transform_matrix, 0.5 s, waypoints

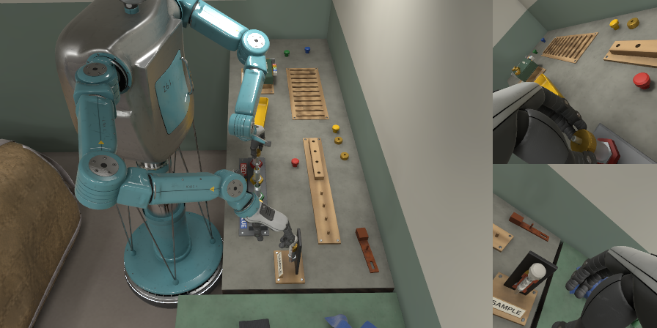R 509 -360 202, 0 0 -100, 100 0 0, 42, tips 15 18 124, 24 75 126, 7 76 125. L 368 64 97, 0 0 -100, -6 -100 0, 25, tips 16 -25 125, 24 -66 126, 6 -65 126. Base. Camera 619 -1015 1139, -18 68 -71, 97 25 -1
right matrix: 0.003 1.000 -0.003 0.509 1.000 -0.003 0.001 -0.360 0.001 -0.003 -1.000 0.202; gripper: 0.042; thumb: 0.015 0.018 0.124; index: 0.024 0.075 0.126; middle: 0.007 0.076 0.125
left matrix: 0.998 -0.060 0.002 0.368 -0.060 -0.998 0.002 0.064 0.002 -0.002 -1.000 0.097; gripper: 0.025; thumb: 0.016 -0.025 0.125; index: 0.024 -0.066 0.126; middle: 0.006 -0.065 0.126
base: 0.000 0.000 0.000

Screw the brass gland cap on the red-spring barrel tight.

left matrix: 0.541 -0.841 0.001 0.369 -0.841 -0.541 -0.005 0.065 0.004 0.002 -1.000 0.095; gripper: 0.007; thumb: 0.017 -0.042 0.119; index: 0.023 -0.057 0.123; middle: 0.006 -0.059 0.123
